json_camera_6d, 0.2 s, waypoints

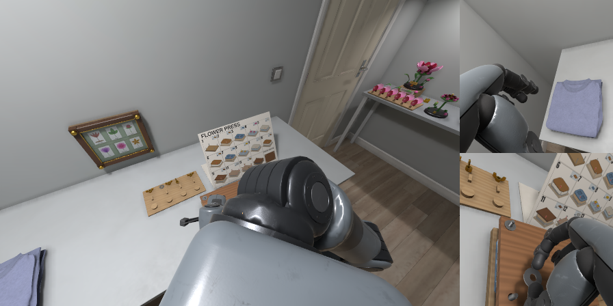R -59 241 689, 1 70 71, 4 -71 70, 7, tips 17 29 108, 25 61 109, 6 44 65, -13 42 58. L -475 193 80, 0 71 70, 94 24 -25, 96, tips 17 13 122, 29 -106 123, 6 -107 125, -18 -107 121. Base. Head -70 45. Camera 772, 0 -71 -70
{"right": {"position": [-0.059, 0.241, 0.689], "rotation": [-0.999, -0.022, 0.035, 0.040, -0.711, 0.702], "gripper": 0.007, "thumb": [0.017, 0.029, 0.108], "index": [0.025, 0.061, 0.109], "middle": [0.006, 0.044, 0.065], "ring": [-0.013, 0.042, 0.058]}, "left": {"position": [-0.475, 0.193, 0.080], "rotation": [0.347, -0.658, 0.668, 0.938, 0.243, -0.248], "gripper": 0.096, "thumb": [0.017, 0.013, 0.122], "index": [0.029, -0.106, 0.123], "middle": [0.006, -0.107, 0.125], "ring": [-0.018, -0.107, 0.121]}, "base": [0.000, 0.000, 0.000], "head": [-1.216, 0.778]}

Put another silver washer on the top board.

{"right": {"position": [-0.053, 0.261, 0.696], "rotation": [-1.000, 0.015, -0.002, -0.012, -0.706, 0.708], "gripper": 0.000, "thumb": [0.018, 0.032, 0.106], "index": [0.025, 0.057, 0.107], "middle": [0.006, 0.044, 0.065], "ring": [-0.013, 0.041, 0.058]}, "left": {"position": [-0.475, 0.193, 0.081], "rotation": [0.347, -0.658, 0.668, 0.938, 0.243, -0.248], "gripper": 0.096, "thumb": [0.017, 0.013, 0.122], "index": [0.029, -0.106, 0.123], "middle": [0.006, -0.107, 0.125], "ring": [-0.018, -0.107, 0.121]}, "base": [0.000, 0.000, 0.000], "head": [-1.215, 0.777]}
